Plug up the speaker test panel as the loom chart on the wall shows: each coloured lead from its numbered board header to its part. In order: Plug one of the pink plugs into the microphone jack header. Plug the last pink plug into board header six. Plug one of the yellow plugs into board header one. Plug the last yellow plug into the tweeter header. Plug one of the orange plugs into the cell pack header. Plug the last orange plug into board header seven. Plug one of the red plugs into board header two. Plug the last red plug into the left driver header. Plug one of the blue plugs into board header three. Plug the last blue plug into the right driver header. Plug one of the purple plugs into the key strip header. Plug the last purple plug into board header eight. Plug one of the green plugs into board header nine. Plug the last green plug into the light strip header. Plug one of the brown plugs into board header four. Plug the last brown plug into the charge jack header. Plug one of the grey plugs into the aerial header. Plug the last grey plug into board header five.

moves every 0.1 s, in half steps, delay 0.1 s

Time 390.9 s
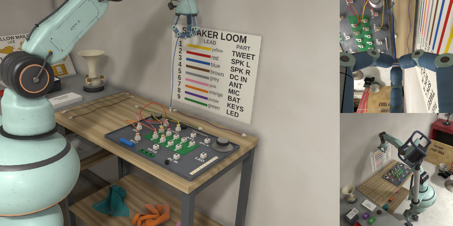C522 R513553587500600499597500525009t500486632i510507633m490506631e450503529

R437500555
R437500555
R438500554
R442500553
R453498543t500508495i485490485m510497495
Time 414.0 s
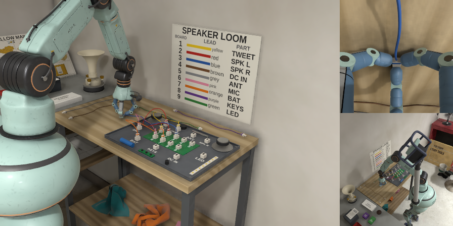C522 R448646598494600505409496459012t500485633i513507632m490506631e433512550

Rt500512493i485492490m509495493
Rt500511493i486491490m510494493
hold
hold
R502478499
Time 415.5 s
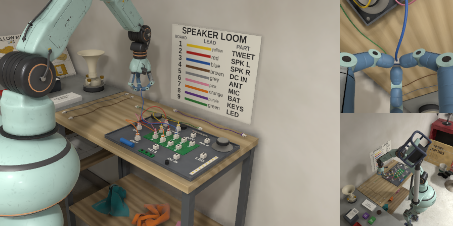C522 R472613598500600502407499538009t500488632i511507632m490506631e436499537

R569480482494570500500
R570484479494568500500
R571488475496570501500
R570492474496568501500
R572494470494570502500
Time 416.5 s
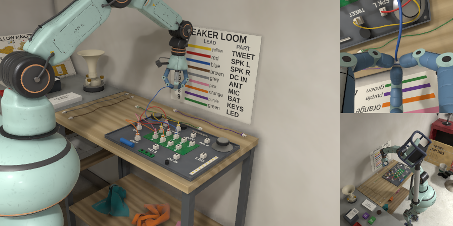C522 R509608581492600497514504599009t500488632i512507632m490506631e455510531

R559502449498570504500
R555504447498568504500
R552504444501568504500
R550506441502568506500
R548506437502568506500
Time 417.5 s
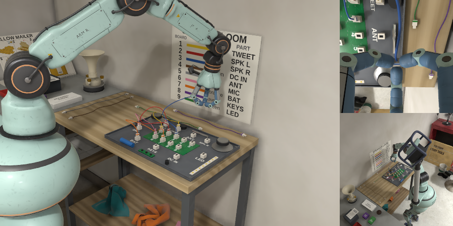C522 R534615544488599512595508530009t500488632i512507632m491506631e470512510

R499566435
R498564464t500508495i491489491
R499546490i490489490
R497526500
hold
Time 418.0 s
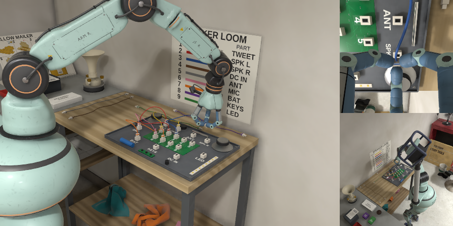C522 R534628535487598512595508530009t500488632i512507632m490506631e474516507

Ri491489491
R500500500
hold
hold
R497516503t500507496i492491492m502500499
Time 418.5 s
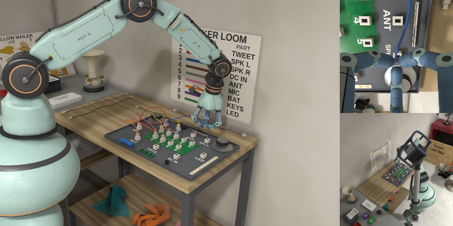C522 R534628535488599512595508530009t500487632i512506632m491506631e474516507

R497532505t500506496i493492493m501501500
R497542505t500505497i494493494m500501500
R497544505t500504497i494494495m500501501
R497540503m499501501
R501530502500502500500t500504498i495494496
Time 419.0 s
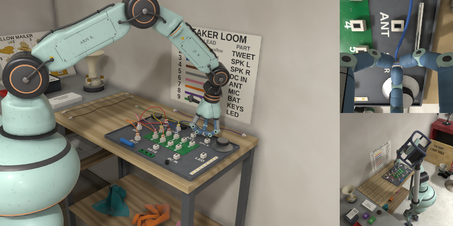C522 R533639536487599512595509530010t500487633i512507632m490507632e477522509

R503518497t500504498i495495496
R505506496
R505500496
R506498495499500498500
R506498495497500497500m502497497
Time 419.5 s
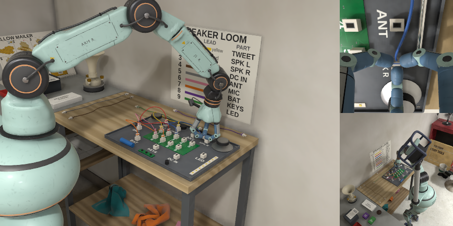C522 R533641535488599511595509529011t500487633i512507633m490507632e478524509

R506496495496500495500t500505497i494495496m503497497
R506496495
R506496495497500497500
R506496495496500495500
R506496495496500495500
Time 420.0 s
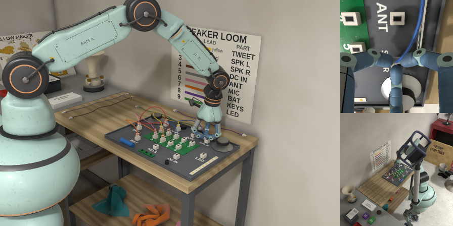C522 R535640534491599508595506529009t500486634i513507633m493504629e477523509

R506496495496500495500
R506498495496500495500
hold
hold
R498502501
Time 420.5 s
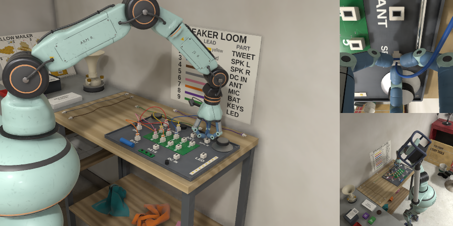C522 R536639534494600506596504529009t500486633i512507633m493504629e476522509

R495500504
R497496503t500504497i495495496m499500501
R500492500t500503498i497496497m497501502
R500490497
R503488495
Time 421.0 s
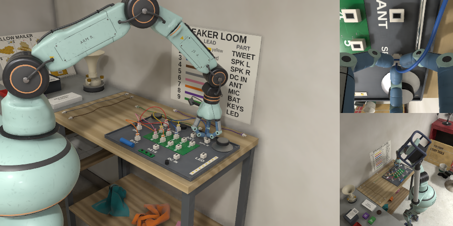C522 R535638534494600506596504529009t500487633i512508633m491505631e476520510

R506490495
R506496495
R508498493
R508498493
hold
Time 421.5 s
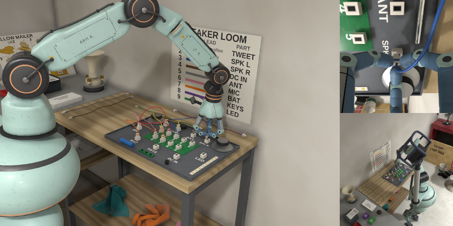C522 R537636532494600506596504529009t500487633i512508633m490505631e476520508

hold
hold
R498502501491500489500
R500504503484500479500
R498504504490500482500
R498504501
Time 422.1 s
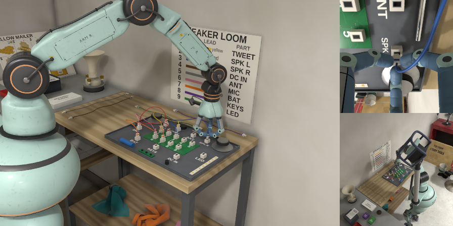C522 R537637532503600500596497529010t500487633i512508633m490505631e473517511

hold
hold
R500502500
hold
hold
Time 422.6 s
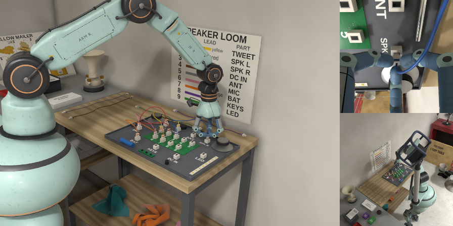C522 R537637532504600499596496529010t500487633i512508633m490505631e473517511

hold
hold
Rt500504498i496495497m502499499
R501502502t500506496i493493494m505498496
Rt500509494i490491491m508496494
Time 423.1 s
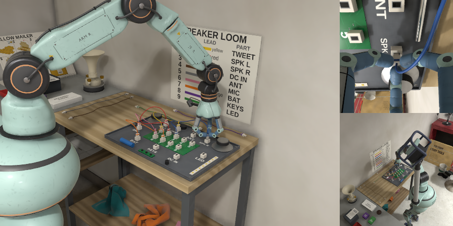C522 R537637532504600499596496529008t500487633i511508632m492505630e473518511

Ri488490490m508496494
R500504500
hold
Rm506497496
hold
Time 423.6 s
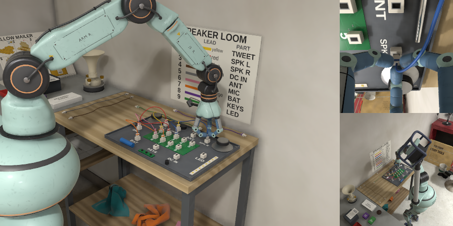C522 R537638532504600499596496529007t500487633i512507632m493504629e473518511

R500504500
hold
hold
hold
R500506500
hold
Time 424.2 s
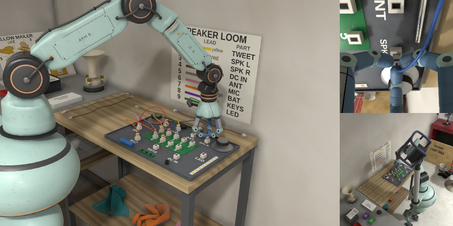C522 R537638533504600499596496529007t500487633i512507632m493504629e473518511

R500508500i489489491
hold
R502508499
R502508499
hold
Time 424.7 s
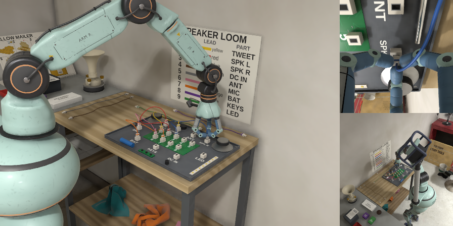C522 R537638533504600499596496529007t500487633i512507632m493504629e473518512

hold
R502508499
R503508497
R503510497
R503512497
R503514497
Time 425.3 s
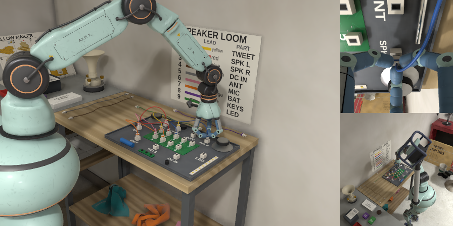C522 R537639533504600499596496529007t500487632i512507632m493504629e474518512

R505514496
R503514497
hold
R502510496m506497495
hold
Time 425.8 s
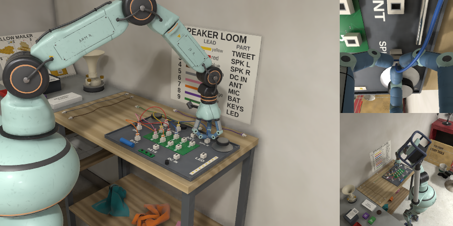C522 R537640533504600499596496529007t500487633i512507632m493504629e474519512

hold
R502506499t500505497i494495496m503498497
R502502499500500500500t500500501i499500500m501500500
Rt500498500i502501500m498501500
R499502498t500496500i504502500m496502500
R499498498t500489501i510505500m489506502
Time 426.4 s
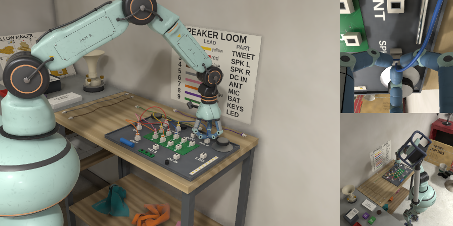C522 R537640532505600500596496529011t500485633i514508632m492504629e474519511

R500492500t500484500i516509500m483510503
R500482500t500488499i512507500
R500474500t500494499i506504500m490506502
R500462500500494500500i500501500
R500452500500484500500
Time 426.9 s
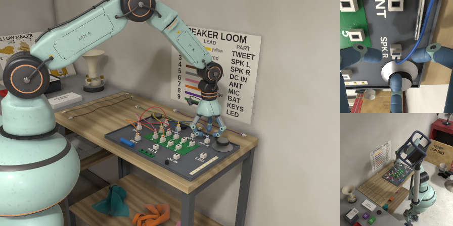C522 R537634532505600500595496531044t500470633i527516632m475514632e472515511

R498440504498466501500
R495436510497448503500
R493436519494436502500
R489444530493434501500
R486456542494432500500
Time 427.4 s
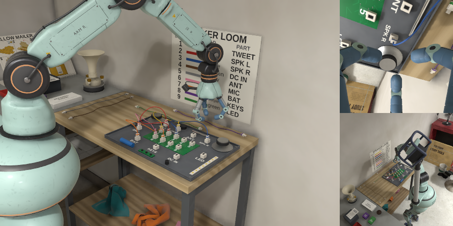C522 R535617536504600498569498572044t500470633i526516632m474515632e466507511

R484466548494432500500
R480474557494432500500
R479484561496432498500
R477492562496432498500
R477496559496434498500
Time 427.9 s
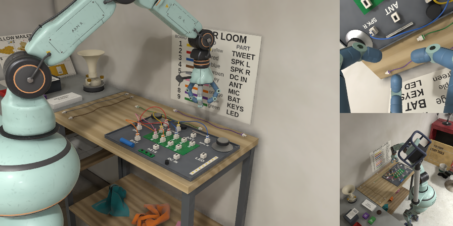C522 R530611552507600498512502599044t500470633i526516632m474515632e460504517

R476498561497432497500
R477498559499432496500
R479498561499432496500
R479500561498432494500
R477500559499432496500
